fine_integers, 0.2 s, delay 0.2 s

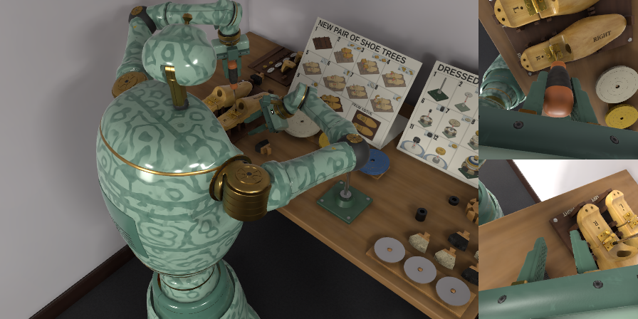R 376 116 961, -51 60 -62, 31 80 51, 33. L 421 251 1077, 1 0 -100, 89 -45 0, 29. Base. Camera -345 -805 1982, 41 57 -71, 77 -63 -6
37613,11635,96051,-1722,-23712,-8173,3273,42058,25128,107670,26751,16449,101,2887,0,0,0

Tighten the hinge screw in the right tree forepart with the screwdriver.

37602,11631,96056,-1723,-23712,-8173,3273,42064,25045,108081,26773,16442,88,1894,15,-2,2
